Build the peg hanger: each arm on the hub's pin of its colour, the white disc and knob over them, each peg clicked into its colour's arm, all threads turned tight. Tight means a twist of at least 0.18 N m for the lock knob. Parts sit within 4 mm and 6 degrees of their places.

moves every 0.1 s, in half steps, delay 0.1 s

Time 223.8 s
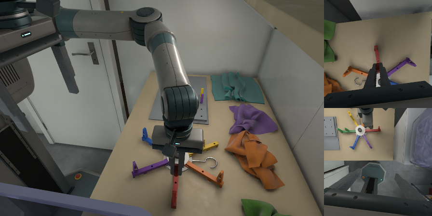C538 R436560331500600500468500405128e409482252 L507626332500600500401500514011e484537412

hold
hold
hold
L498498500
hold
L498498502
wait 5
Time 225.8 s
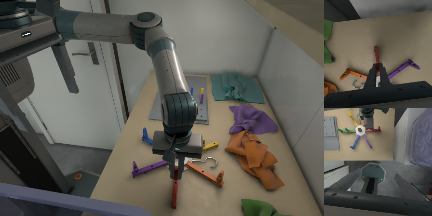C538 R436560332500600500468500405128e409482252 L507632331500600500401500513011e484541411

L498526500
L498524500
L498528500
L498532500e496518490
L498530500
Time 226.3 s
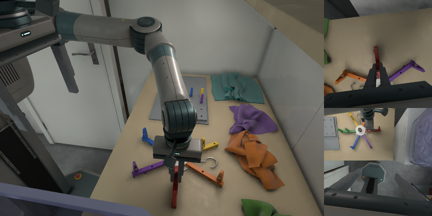C538 R436560332500600500468500405128e409482252 L507636332500600500401500513011e484545410

hold
L498512502
L498502502
L498500502
hold
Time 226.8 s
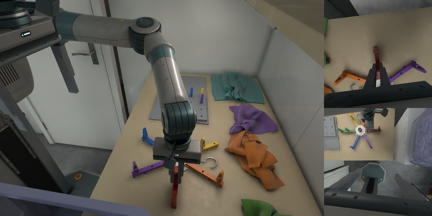C538 R436561332500600500468500405128e409482252 L507637332500600500401500513011e484545410

hold
hold
L498498502
hold
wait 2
L498498500500500500519
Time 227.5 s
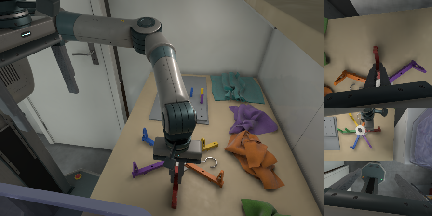C538 R436560331500600500468500405128e409482252 L507637332500600500401500513011e484545410

hold
hold
hold
L496490501
L496472503
L499450506
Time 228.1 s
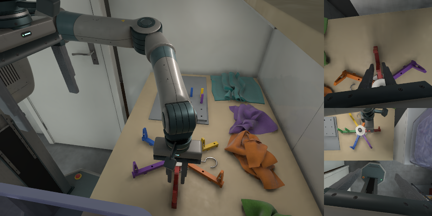C538 R436560332500600500468500405128e409482252 L507637331500600500401500513030e484544410

L503428518
L513422538
L525438575e510464567
L537462609e508476592
L546482638500502500500e505484613
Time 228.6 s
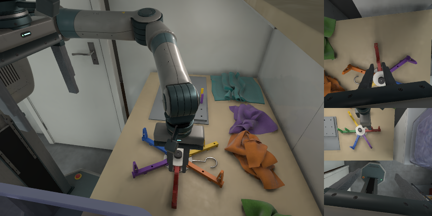C538 R436560331500600500468500405128e409482252 L509625336500600499401500513030e485538416

L553492653e499494626
L556496661e493496627
L557498665e487500626
L555500665e483502616
L555498665e480504609
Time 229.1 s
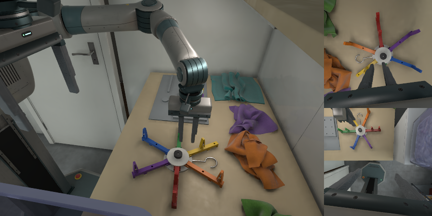C538 R436560332500600500468500405128e409482252 L520623366500600499401500514030e485535442

L557498665e475504604
L557498665502502500500e472506598
L557498665e470508588
L555498665e471508580
L557500665e470506572
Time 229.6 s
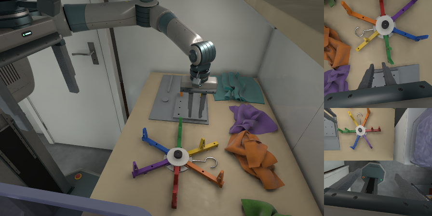C538 R436560332500600500468500405128e409482252 L531623399500600499401500515030e480535464

L556498661e472506562
L553500657e476508551
L547504644e480512538
L539512621
L530514590
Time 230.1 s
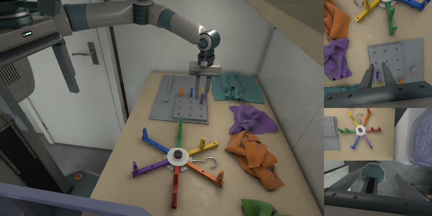C538 R436560332500600500468500405128e409482252 L543624430500600499401500515030e474537477

L518512558
L509506531
hold
hold
hold
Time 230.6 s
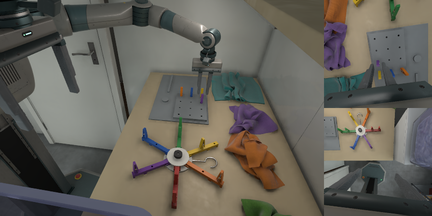C538 R436560332500600500468500405128e409482252 L547627443500600500401500515030e472539480

L498498500
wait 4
L495496497
hold
hold
L498496498
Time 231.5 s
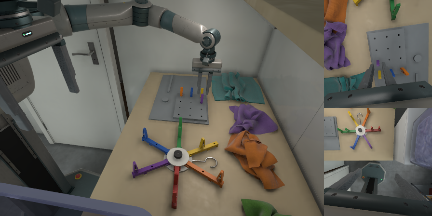C538 R436560332500600500468500405128e409482252 L547627443500600500401500515030e472539480

hold
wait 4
L495512497500502500500
L495528497500504500500
L495542497
L498546498
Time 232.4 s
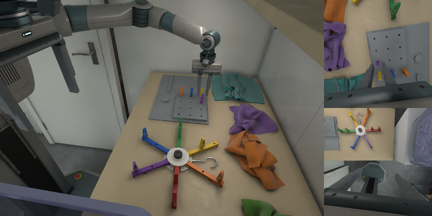C538 R436560332500600500468500405128e409482252 L547630443500600500401500517030e473541479

L498540498
L498530498
L498518498
L496510499
hold
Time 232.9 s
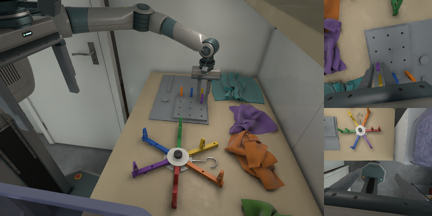C538 R436560332500600500468500405128e409482252 L547637443500600500401500517030e473544478

hold
hold
L498498498500500500470
hold
hold
hold
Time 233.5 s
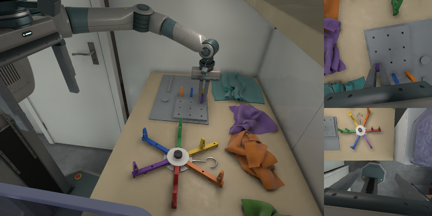C538 R436560332500600500468500405128e409482252 L547637443500600500401500517011e473544478

L496496499
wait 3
L498474498e503488495
L495450495e498474502
L484414478500506498500e498456511
L468392455500514500500e494446511
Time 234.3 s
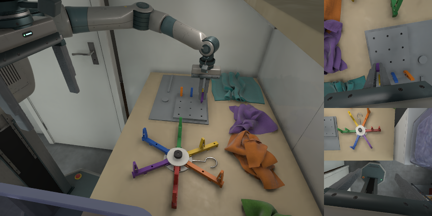C538 R436560332500600500468500405128e409482252 L547633442500600500401500517011e473543479

L446396422502524500500e495448507
L426414391502534502500e501454494
L410448367500540502500e512472478
L404474354500544502500e518480464
L401490351500546502500
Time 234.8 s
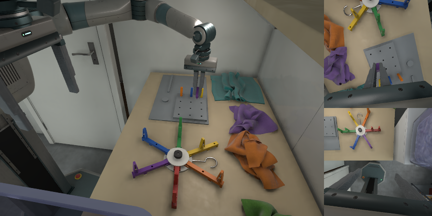C538 R436560332500600500468500405128e409482252 L535617424501600500407501536011e472533480

L399496349500546500500
L399498347498546500500
L399498347498546500500e535498419
L399498347498546502500e537496406
L399498347500546502500e537494394
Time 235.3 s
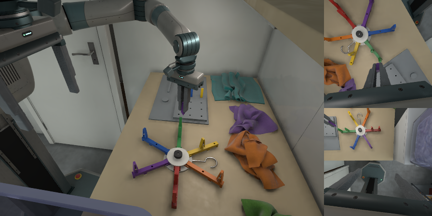C538 R436560332500600500468500405128e409482252 L516616394501600500423500563011e477531470

L399500347500546502500e534502391
L399504349500546500500e532504377
L402518352498546500500e527516374
L407536360498544500500e521522375
L421550380498536500500
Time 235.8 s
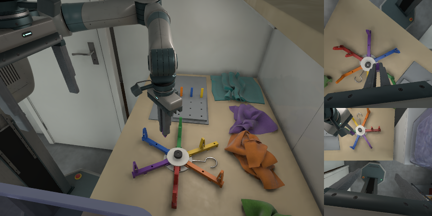C538 R436560332500600500468500405128e409482252 L497618364500600501446500584011e484531448

L435554404498528500500
L457542436500520500500
L473528462
hold
L493506493498502500500
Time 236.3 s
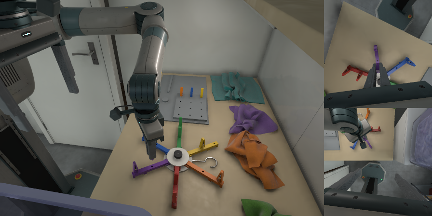C538 R436560332500600500468500405128e409483252 L486627348500600501461499592011e486537429

L496500499
hold
hold
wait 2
L499498504
hold
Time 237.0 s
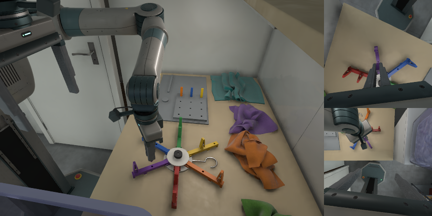C538 R436560332500600500468500405128e409483252 L486627347500600500462500592011e486537430

hold
hold
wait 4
L498512498
L498524498
L498534498
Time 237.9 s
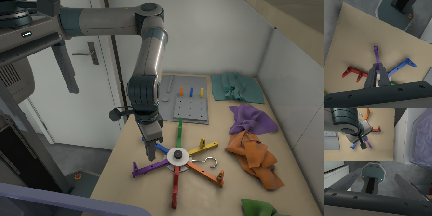C538 R436560332500600500468500405128e409483252 L486627348500600500462500592011e486537430

L498536500500500500500
L498534500
L498530500
L498526500
L498526500
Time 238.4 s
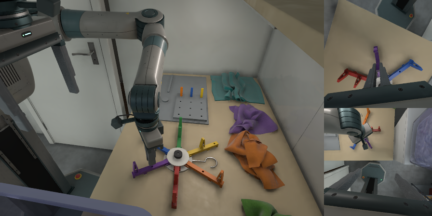C538 R436560332500600500468500405128e409483252 L486635348500600500462500592011e486542429

L498528502
L498532502
L498532502
L498526502
L498512502
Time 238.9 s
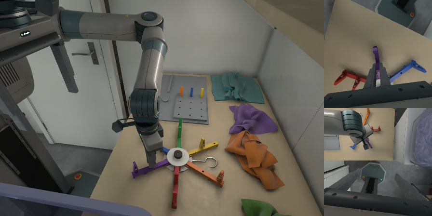C538 R436560332500600500468500405128e409483252 L486637347500600500462500592011e486544428

L498504502
L498500502e500494500
hold
hold
hold
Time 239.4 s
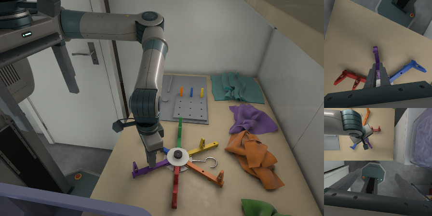C538 R436560332500600500468500405128e409483252 L486637347500600500462500592011e486543428

hold
hold
L498500500500500500519
hold
hold
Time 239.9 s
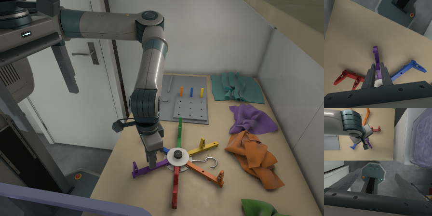C538 R436560332500600500468500405128e409482252 L486638348500600500462500592030e486543428

hold
L498494500
L498478502
L498456502
L502436510500498500500
L504430524500494500500
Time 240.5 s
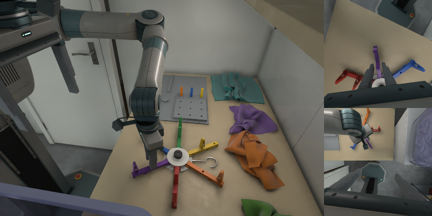C538 R436560332500600500468500405128e409482252 L486635348500600500462500592030e486542429

L516444556500486500500
L526466591500476500500
L538484627502468500500e487488614
Re502502500 L546492650500462500500e478488634
L550496662500458500500e468490645
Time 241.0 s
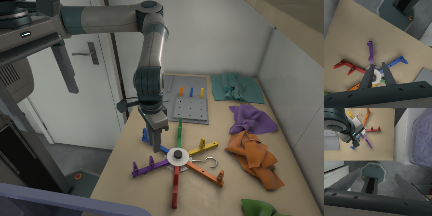C538 R436560331500600500468500405128e409482252 L490626360500600500452500588030e485536442

L549498668500456500500e460498645
L549498670502456502500e454500636
L549498670502456500500e447502631
L551498668502456500500e442500624
L549498668502456500500e437502618
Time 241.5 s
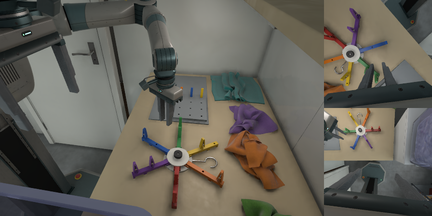C538 R436560332500600500468500405128e409482252 L501625392500600500428500570030e477535471

L551498668502456500500e435502608
L549498668502458500500e437504596
L549498668502458500500e439504583
L549498668502458500500e440502575
L548498662502458500500e446504564
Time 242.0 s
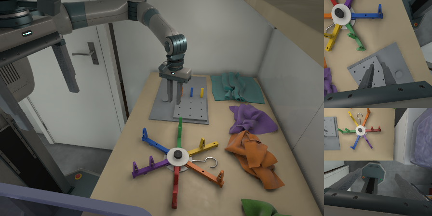C538 R436560332500600500468500405128e409482252 L512625430500600500410500543030e461535497

L547498654502460500500e454502551
L539500631502466500500
L530502604502472500500
L520502570502480498500
L511502541
